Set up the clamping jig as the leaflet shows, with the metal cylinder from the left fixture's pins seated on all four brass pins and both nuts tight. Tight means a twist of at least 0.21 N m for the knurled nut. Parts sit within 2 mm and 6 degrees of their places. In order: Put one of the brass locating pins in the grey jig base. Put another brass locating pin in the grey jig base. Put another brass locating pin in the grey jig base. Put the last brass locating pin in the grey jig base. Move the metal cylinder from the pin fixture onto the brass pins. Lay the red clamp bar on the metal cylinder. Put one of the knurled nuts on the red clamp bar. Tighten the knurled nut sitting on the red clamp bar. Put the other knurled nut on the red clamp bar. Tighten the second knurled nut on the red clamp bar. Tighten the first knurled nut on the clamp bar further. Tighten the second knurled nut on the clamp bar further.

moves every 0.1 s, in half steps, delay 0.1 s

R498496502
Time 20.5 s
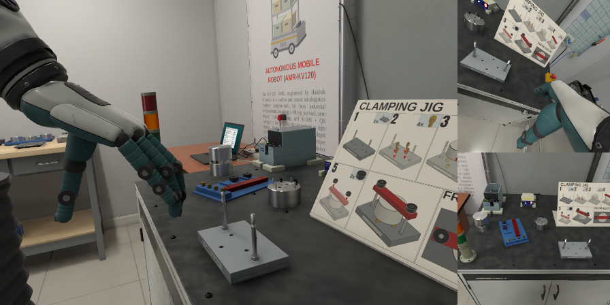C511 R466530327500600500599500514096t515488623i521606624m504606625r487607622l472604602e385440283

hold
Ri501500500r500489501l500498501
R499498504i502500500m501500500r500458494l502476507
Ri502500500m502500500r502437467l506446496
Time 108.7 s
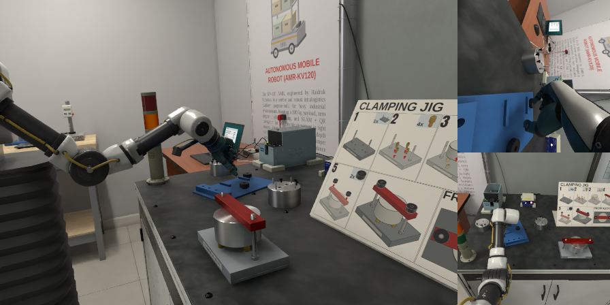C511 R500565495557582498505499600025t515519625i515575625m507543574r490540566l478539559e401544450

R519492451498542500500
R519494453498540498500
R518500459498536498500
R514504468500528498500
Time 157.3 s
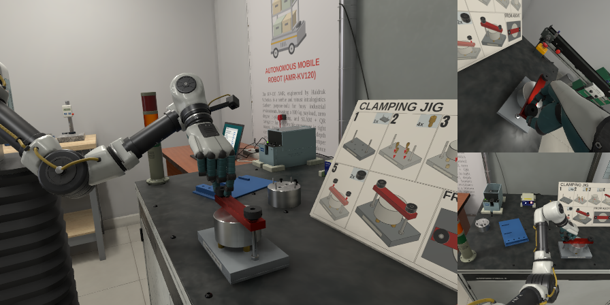C511 R492550399501600501545500411012t512529624i516566625m507545563r490543555l478542551e410539410

Rt512533486
hold
hold
Rt506518495i501483495
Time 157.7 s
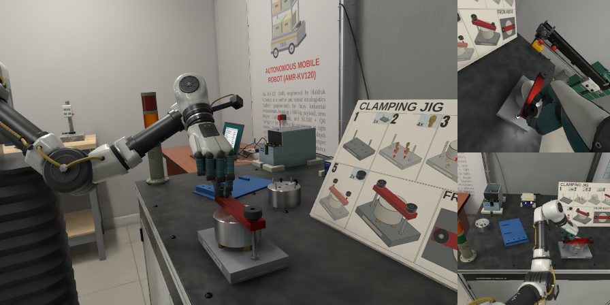C511 R492550399501600500540500408012t513529624i517566625m507545563r490543555l478542551e410538411

Rt499500500i500499500
Rt499498500i500502500
Rt500496500i500504500
Rt502492500i500506500m500499503r500499502l500499501
Ri499507500m500498507r501496503l501497503
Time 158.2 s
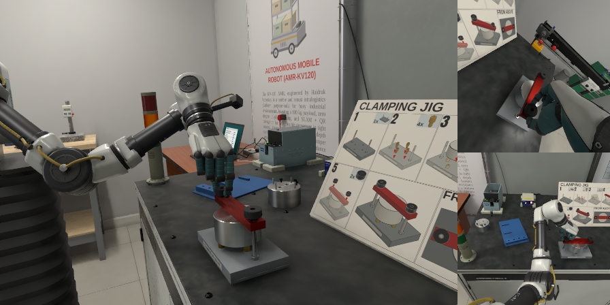C511 R492549399501600500539500408016t512526624i516570625m507545563r490543555l478542551e410538411

Rt502496500i499503500m500498507r500499505l500499504
Rt502499500i499499500m500500506r500499504l501499503
R496498499m500500504r500500506l501499506
Rm500500503
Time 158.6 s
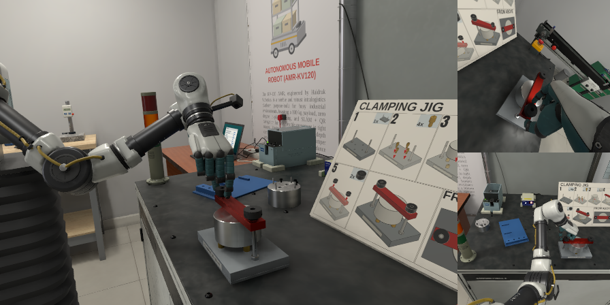C511 R492549399500600501539500408024t514520624i515574625m507543571r490541560l478540554e411538411

R496496497498478500500r500500504
R498494498498436500500
R498496498500402500500
R496496497500386500500
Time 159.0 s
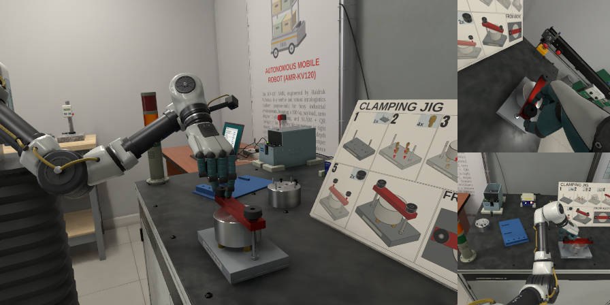C511 R492550398500600500555500416023t515520624i515573626m507543574r490540566l479539559e408540406

R496494499500384500500
R497494504500384500500
R499494506502398500500
R499494506504420499500
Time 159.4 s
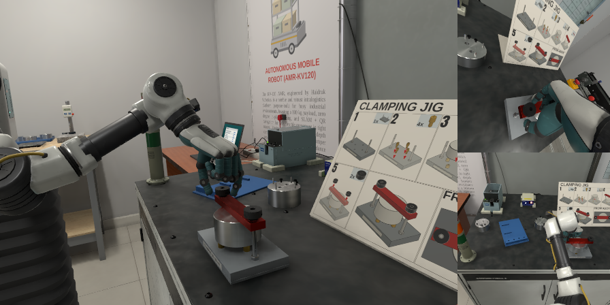C511 R492550397500600499597500478023t515520624i515573626m507543574r490540566l479539559e397531377

R499494506504446499500
R499496504502468498500
R499496504502482498500
hold
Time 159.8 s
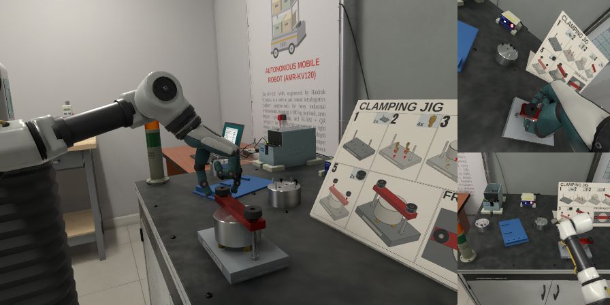C511 R492549398500600500598500519023t515520624i515573626m507543574r490540566l479539559e394517364

R498496500500498500500
hold
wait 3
R500496502
R500498502
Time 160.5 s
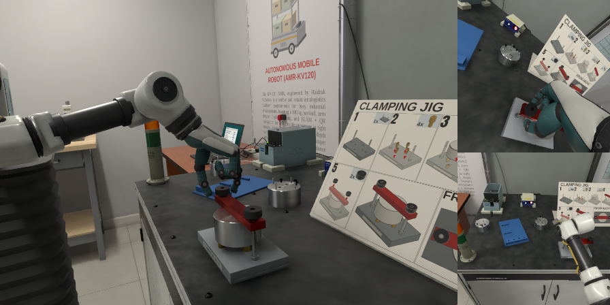C511 R492549398500600500597500523023t515520624i515573626m507543574r490540566l479539559e394516363

R500498502
hold
hold
hold
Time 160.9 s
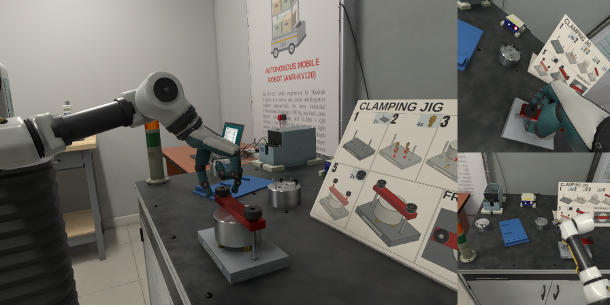C511 R492550398500600500597500523023t515520624i515573626m507543574r490540566l479539559e394516363

hold
R499496504t500504500i500495500
hold
Rt500504500i500494500
Rt500504500i500494500
Ri500499500
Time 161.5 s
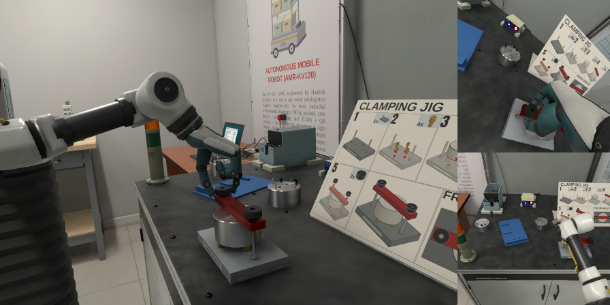C511 R492550399500600500597500523017t515524624i515569626m507543574r490540566l479539559e394517364

Rt500504500
Rt501511497i502486496m499500499r500500499l500500499
Rt502523492i504473490m500500497r500500497l500500498
Rt503532487i506464484l501500497
R498496502m500500497r500500497
Rt503532487m500500497r500500497l501501497
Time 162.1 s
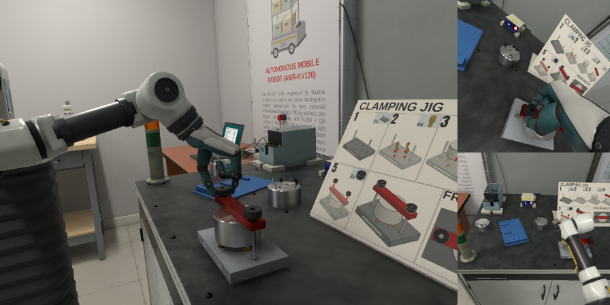C511 R492550398500600500597500523012t515527624i515565625m507543571r490540563l479539557e394517364

R496496501500500502500m500500497
Rm500500497r500500497l500500498
Rm500500497l500500498
Rm500500497r500501497l500500498
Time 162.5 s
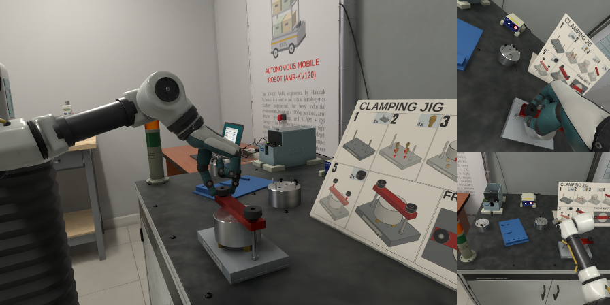C511 R492550398500600500597500522012t515528624i515565625m507543567r490540560l479539554e394518364

R495496503500506500500
R495496503500518500500m500501498r500501498l500501499
R495496503500526500500
R495496503500530500500
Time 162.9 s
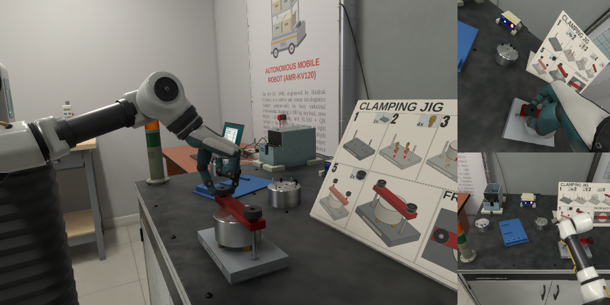C511 R492550398500600500599500515012t514528624i515566625m507544564r490541557l479540552e394519365

R495496503500530500500t506532487m500501499r499501499l500501499
R496496501500530500500
R496496501498530500500
R496496501498530500500
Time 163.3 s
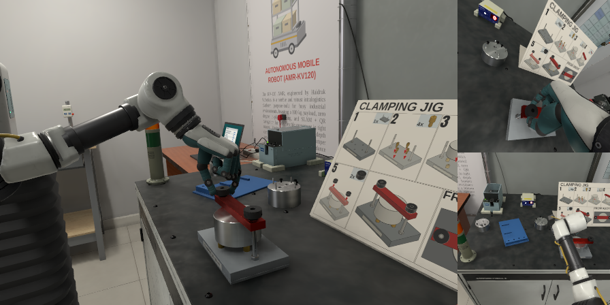C511 R492550399500600501600500496012t511528623i516565625m507545563r490542556l478541551e395525369

R496496501500530500500
R496496499500530500500t512531487r500501499
R494496499500526502500
R494496499498520502500t515531487
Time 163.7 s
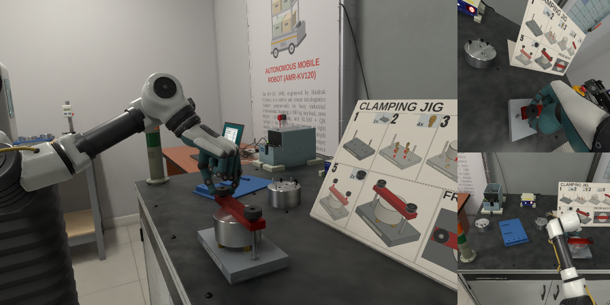C511 R492550399501600501597500477011t508529623i517565625m507545563r490543556l478541551e397531376

R498496502500496500500
hold
R496496499500494498500t516532487
hold
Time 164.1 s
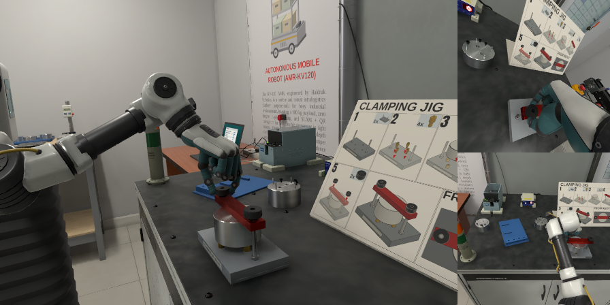C511 R492550399501600501597500477012t509528623i517565625m507545563r490543556l478541551e397532377

hold
R496496501t516533486
R494496499500506502500
R494494497500512500500
R494494499500514500500
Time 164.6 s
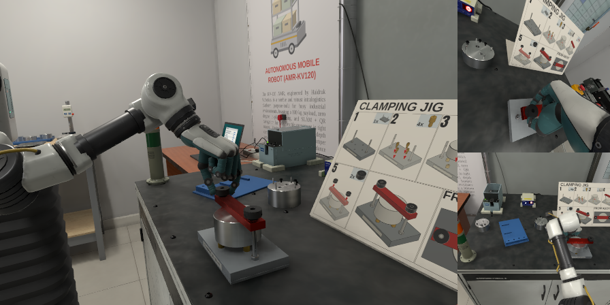C511 R492550399501600501597499476012t511528623i517565625m507545563r490543556l478541551e397532377

R496496501500496500500t516533486i505468485
hold
hold
R496496501i506469486
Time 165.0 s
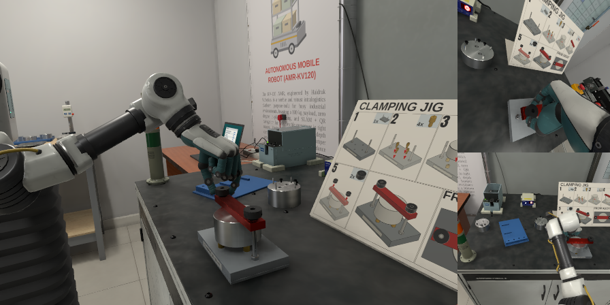C511 R492550399501600501597500477013t514527624i515565625m507545563r490543556l478541551e397531377

hold
R498496502500500500500
hold
hold
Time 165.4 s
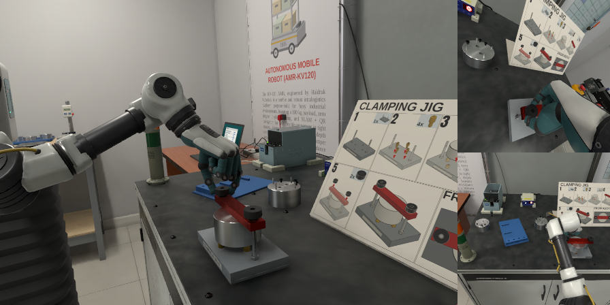C511 R492550399500600501597500477013t516527624i516565625m507545563r490543556l478541551e397531377

hold
R498496502500500500500
hold
hold
hold
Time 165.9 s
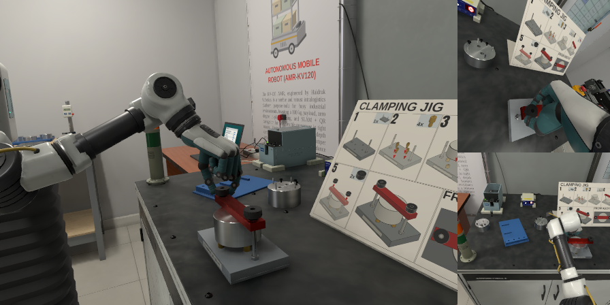C511 R492550399500600501598500478013t517527624i517565625m507545563r490543556l478541551e397531376

Rt509529489i504473489
Rt504513497i501488497
Rt500499500i499501500
Rt500497500i499503500
Rt501496500i500504500
Rt500493500i499507500m500499504r500499504l500500502
Rt499495500m500499506l500499503
